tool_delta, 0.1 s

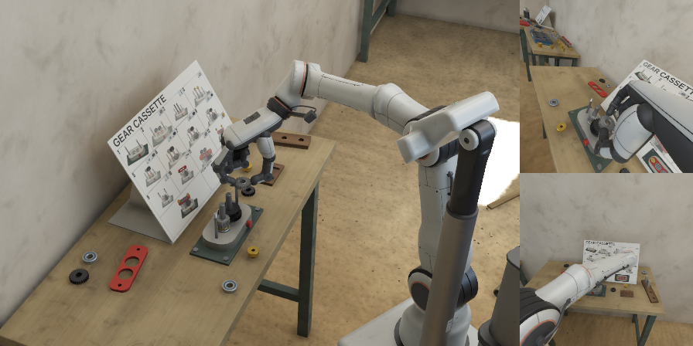R -50 1116 1374, -9 95 -28, -96 -16 -23, 19, tips 24 39 155, 24 94 157, 9 63 91, -14 60 81, -31 59 74. Base. Camera 1246, 0 62 79, 100 1 0

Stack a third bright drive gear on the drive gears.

R525538508499501498485t501516494i503485493m500500499r500500500l500500500 B500500500
